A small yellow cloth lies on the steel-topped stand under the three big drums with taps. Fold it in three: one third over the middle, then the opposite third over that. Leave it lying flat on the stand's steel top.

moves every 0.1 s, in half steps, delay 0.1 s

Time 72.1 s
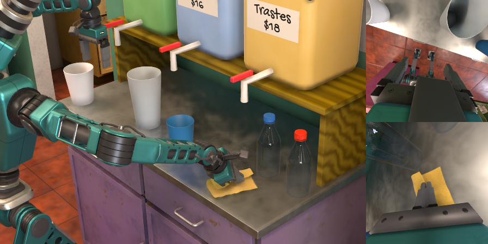C528 R529754637551573546513546412002e449682570 L416694731500600500572500430094e349651757

hold
hold
hold
hold
hold
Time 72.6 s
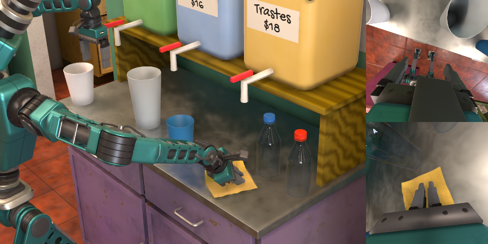C528 R529754637551573546513546412012e449682570 L416694731500600500572500430094e349651757

hold
R494494500494500498503
R488486502486498496506
R478480503478498494500
R468478505472496489500
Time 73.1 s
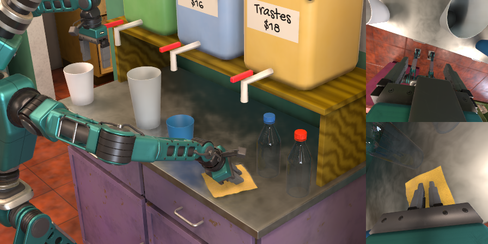C528 R527752637552575541514540409018e448680570 L416694731500600500572500430094e349651757

R454482507470492487500e492484494
R442486509470490489505e490486492
R438488509470490489500
R440490507472490489500
R452492507478490492500
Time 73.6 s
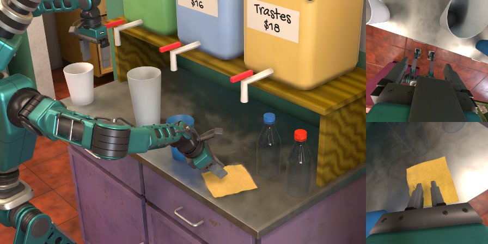C528 R512748639559578523525511404023e446675568 L416694731500600500572500430094e349651757

R466494505484492496500
R484498502492496498500
R496500502
hold
hold
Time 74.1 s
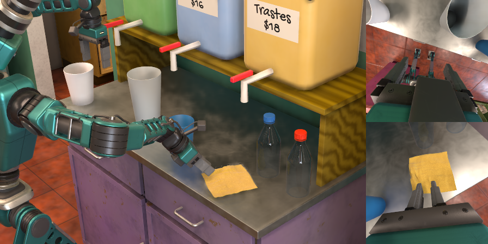C528 R506747640560577519529500404023e446675568 L416694731500600500572500430094e349651757

R508504512
R517508526498500500500
R531514545496500500500
R541516559496498500500
R541518561496498500500
